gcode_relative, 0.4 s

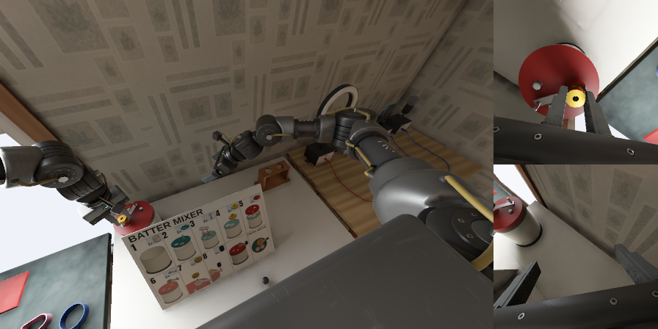R 598 -89 223, 42 59 -69, 81 -58 0, 110. L 543 248 173, 0 0 -100, -46 89 0, 25. Base. Camera 122 -33 743, 62 -27 -74, -41 -91 0

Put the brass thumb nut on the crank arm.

T2 G91 G1 X0.0 Y0.0 Z0.0 A0.0 B0.0 C-0.4 S37.0
